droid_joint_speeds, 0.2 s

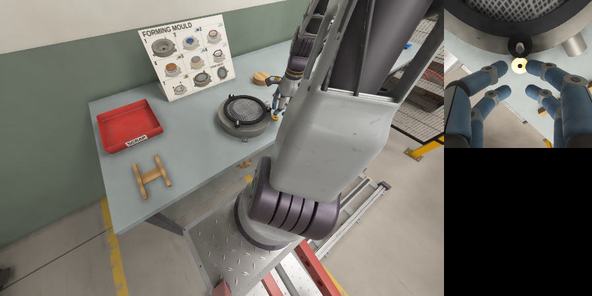R joints 50 19 125 0 36 -13, 569 -329 64, 0 0 -100, 80 -60 0, 21, tips 18 -20 146, 18 17 146, -18 17 146, -18 -18 146. Torso joints 380. Base. Camera 284 151 490, 48 -31 -82, -54 -84 0

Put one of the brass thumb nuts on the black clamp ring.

[0.00, 0.09, 0.01, 0.00, -0.10, 0.00, 0.82, 0.000, 0.006, 0.003, 0.000, -0.007, 0.002, 0.000, -0.007, 0.002, 0.000, 0.007, 0.002, 0.000, 0.000, 0.000, 0.00]
